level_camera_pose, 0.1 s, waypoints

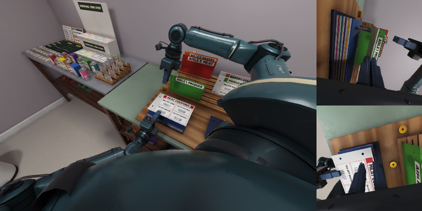R 39 333 465, -18 98 -4, 50 12 86, 16. L 1 432 323, 48 0 88, 0 -100 0, 2. Base. Head -35 49. Camera 515, 0 75 66, 100 0 0
R510583366482598496550512586016 L500608331548500588500400500002 B500500500 E500500

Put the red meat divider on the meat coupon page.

R520578374481598499550511586016 L499609331549500587500400500000
